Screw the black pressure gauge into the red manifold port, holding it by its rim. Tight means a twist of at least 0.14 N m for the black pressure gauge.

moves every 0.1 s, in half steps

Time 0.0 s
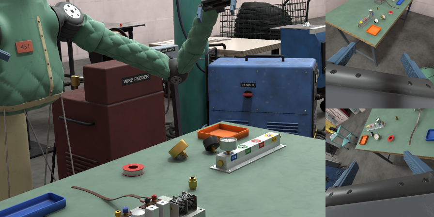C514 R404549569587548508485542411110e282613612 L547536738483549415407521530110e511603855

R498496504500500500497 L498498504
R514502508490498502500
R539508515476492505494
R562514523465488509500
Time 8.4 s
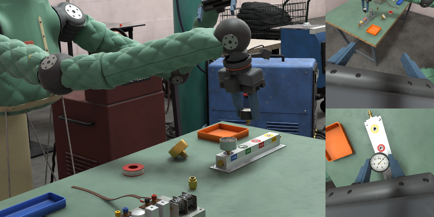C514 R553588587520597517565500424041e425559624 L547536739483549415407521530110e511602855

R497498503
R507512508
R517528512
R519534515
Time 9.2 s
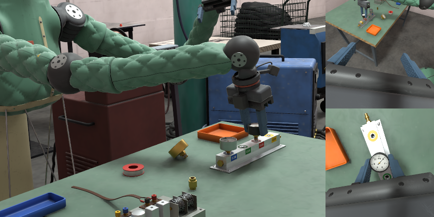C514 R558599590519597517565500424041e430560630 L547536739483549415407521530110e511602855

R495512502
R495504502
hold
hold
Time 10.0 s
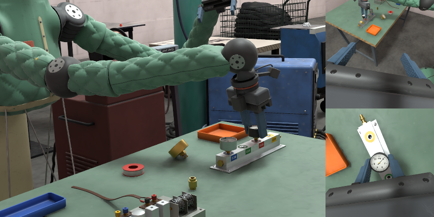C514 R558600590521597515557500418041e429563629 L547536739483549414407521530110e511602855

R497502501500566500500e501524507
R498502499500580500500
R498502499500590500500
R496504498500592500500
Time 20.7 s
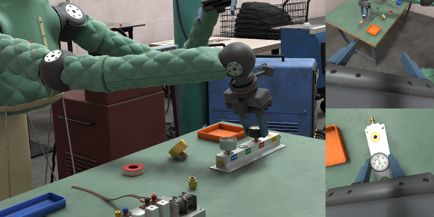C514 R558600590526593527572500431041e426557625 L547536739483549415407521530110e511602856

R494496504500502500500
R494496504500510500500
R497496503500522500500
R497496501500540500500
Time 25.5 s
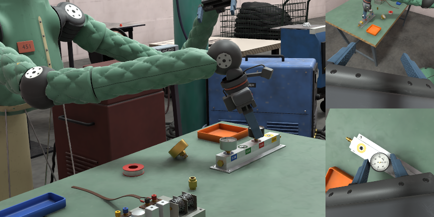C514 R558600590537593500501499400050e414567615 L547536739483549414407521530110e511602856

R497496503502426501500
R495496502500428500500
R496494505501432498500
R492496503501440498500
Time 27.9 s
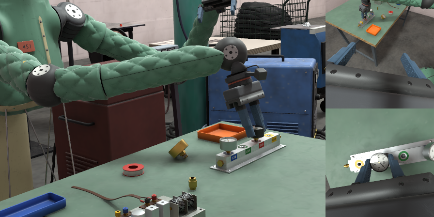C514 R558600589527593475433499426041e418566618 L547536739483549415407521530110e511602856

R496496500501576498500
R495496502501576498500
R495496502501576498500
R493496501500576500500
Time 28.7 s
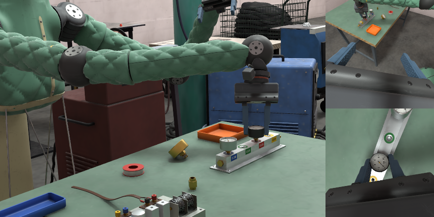C514 R558600589493593463402500517041e437557637 L547536739483549415407521530110e511602856

R491496505500516500500
hold
hold
R491496505500502500510
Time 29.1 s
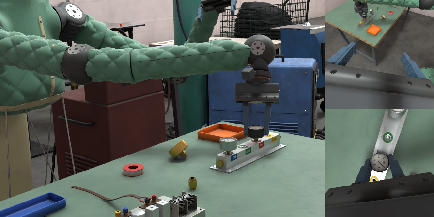C514 R558600589491593464403500524041e438555639 L547536739483549415407521530110e511602856

R491496505500502500509
hold
hold
R496498500500498500500
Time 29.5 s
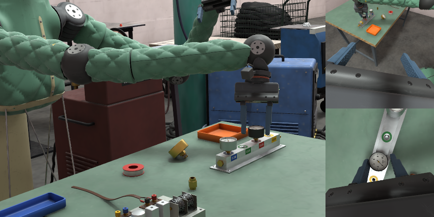C514 R557600589490593463403499524050e438556639 L547536739483549414407521530110e511602856

R496498500501490498500
R496496500501480498500
R496498498500462500500
R500496500500446500500
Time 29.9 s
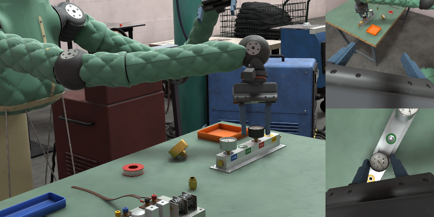C514 R558600589499593462400499502050e434558634 L547536739483549414407521530110e511602856

R500496500501436498500e475526473
R499496502501430498500
R497500501500426500500
R498496499500426500500
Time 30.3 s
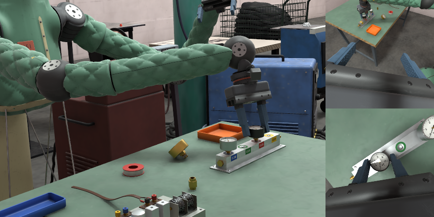C514 R558600589516593465410499457050e424564623 L547536739483549414407521530110e511602856

R497496501503426499500
R499498502503426499500
R499498502501424498500
R497496501501426498500
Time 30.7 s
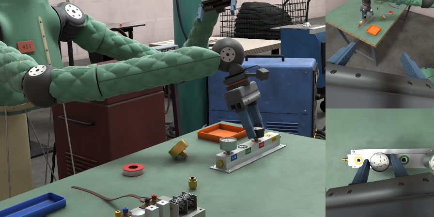C514 R558600589533593482453499412050e416566617 L547536739483549414407521530110e511602856

R497494503501426498500e508508506
R497494501500424500500
R497498503500424500500
R497498503500426500500
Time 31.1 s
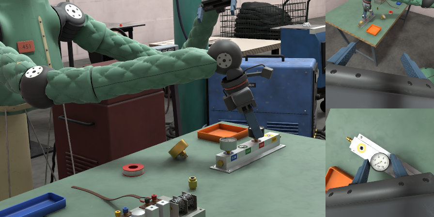C514 R558600590537593502508499400050e414566615 L547536739483549414407521530110e511602856

R497498503502428501500
R497494503501426498500
R494494504501432498500
R492498503500442500500
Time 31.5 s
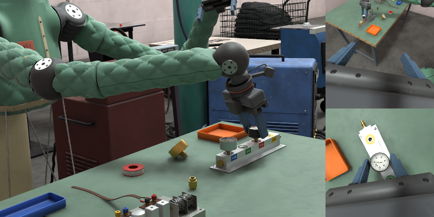C514 R558600590531593522558500418050e420562620 L547536739483549415407521530110e511602856

R494496504500456500500
R492494503500472500483
R492496503500486500500
hold
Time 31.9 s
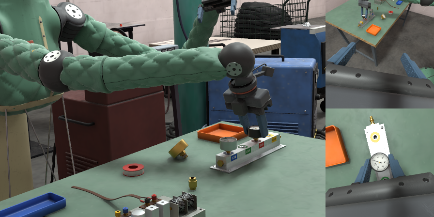C514 R558600590526593527572500430041e426557624 L547536739483549415407521530110e511602856

R494496504
R494496504500502500500
R494496504500510500500
R495496502500522500500
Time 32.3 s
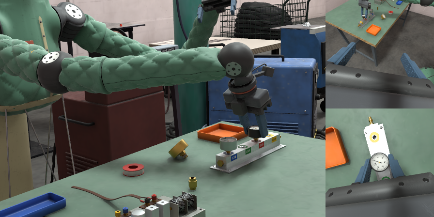C514 R558600590528593525568500427041e425558623 L547536739483549414407521530110e511602856

R497496501500538500500
R497496501500554500500
R497496501500564500500e489528495
R498496499500572500500
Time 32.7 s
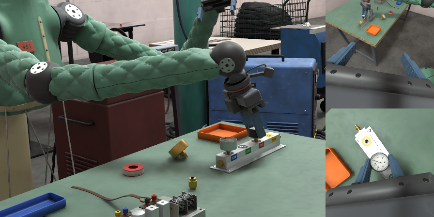C514 R558600590535593511532500405041e418564618 L547536739483549414407521530110e511602856

R497496501500574500500
R497496501500574500500
R497496501501576498500
R497496501501574498500
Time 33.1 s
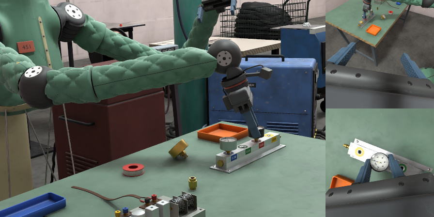C514 R558600590537593493483499402041e414566615 L547536739483549414407521530110e511602856

R496496500502574501500
R496496500502576501500
R496496500501574498500e545498540
R496496500501574498500
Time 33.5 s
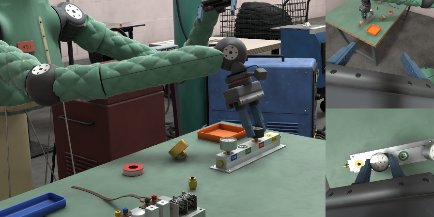C514 R558600589527593474433499426041e418565618 L547536739483549414407521530110e511602856

R496496500501576498500
R496496500501576498500
R496496500501576498500
R495496502501574498500
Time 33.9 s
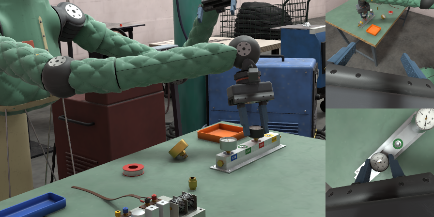C514 R558600589507593463402499480041e427562627 L547536739483549415407521530110e511602856

R493496501500568500500
R492496503500562500500
R492496503501546498500
R491496505501530498500
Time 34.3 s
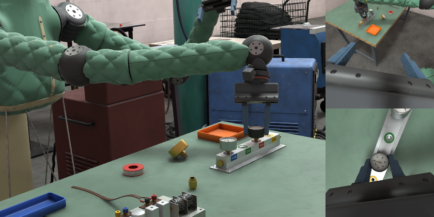C514 R558600589493593463402500518041e437556637 L547536739483549415407521530110e511602856

R492496503500514500500
R492496503
hold
hold
R491496505500502500510
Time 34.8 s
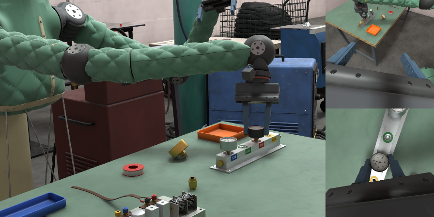C514 R558600589491593463403500523041e438555639 L547536739483549414407521530110e511602856

R491496505500502500509
hold
hold
R495498502500498500500
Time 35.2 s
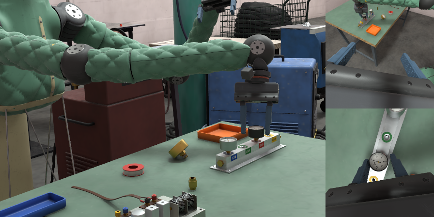C514 R557600589490593463403500524050e438556639 L547536739483549414407521530110e511602856

R497498501501490498500
R497498501501480498500
R496498498500462500500
R498496499500446500500
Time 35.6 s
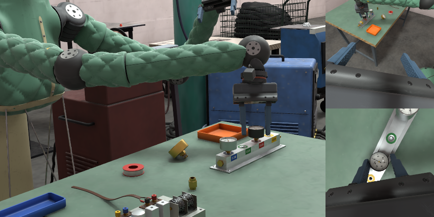C514 R558600589499593462400499502050e434558634 L547536739483549414407521530110e511602856

R498494499501436498500e477528474
R498496499503430499500
R498500499502428501500
R500496500500426500500
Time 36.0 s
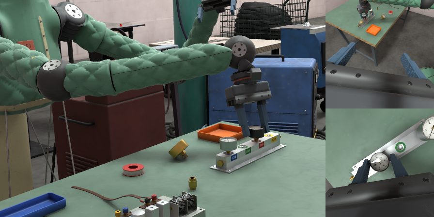C514 R558600589515593466410499457050e424564624 L547536739483549414407521530110e511602856

R499496502501426498500
R497498503501426498500
R497496501501426498500
R497496501501428498500
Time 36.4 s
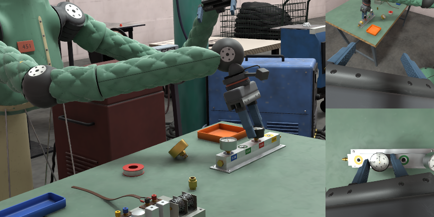C514 R558600589533593482454499411050e416566617 L547536739483549414407521530110e511602856

R498496504503428499500
R497496501500426500500
R497496501500426500500
R497496503500424500500
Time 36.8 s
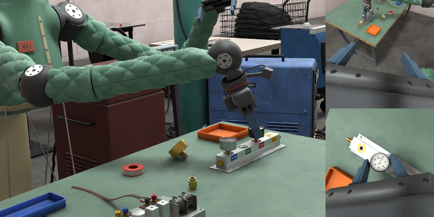C514 R559600590537593503508500400050e414566615 L547536739483549414407521530110e511602856

R497496503501426498500
R495496502501428498500
R495496502500432500500
R494496504500440500500
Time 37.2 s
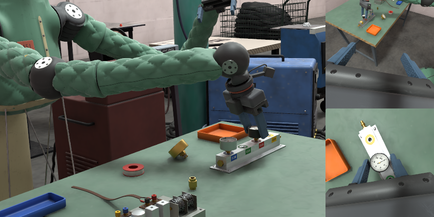C514 R558600590531593521557500418050e420561620 L547536739483549415407521530110e511602856

R493496506500456500500
R492496503500472500483
R493496501500486500500
hold
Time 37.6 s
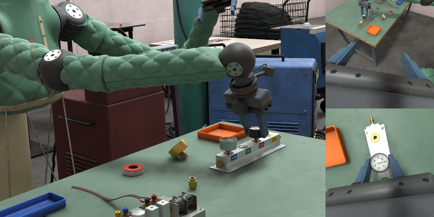C514 R558600590526593527572500430041e426557624 L547536739483549415407521530110e511602856

hold
R492496503500502500500
R493496501500510500500
R495496502500522500490
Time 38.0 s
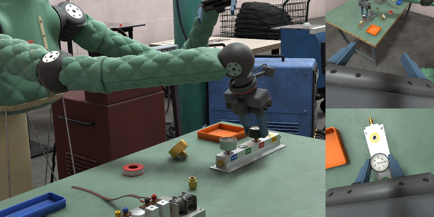C514 R558600590528593526568500427041e425557623 L547536739483549414407521530110e511602856

R496496500500540500500e499522502
R496496500500554500500
R496496498500566500500
R496496498500572500500
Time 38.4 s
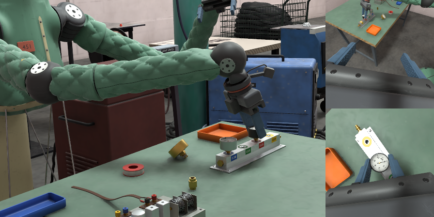C514 R559600590535593514539500408041e418564618 L547536739483549414407521530110e511602856

R496496500500576500500
R496496500500576500500
R496496500502576501500
R496496500502576501500
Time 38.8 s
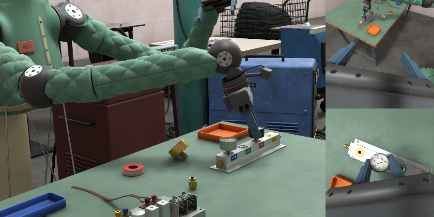C514 R559600589536593490476499403041e414566615 L547536739483549414407521530110e511602856

R496496500502576501500
R495496502502574501500e536500536
R493496501500576500500
R493496501500576500500
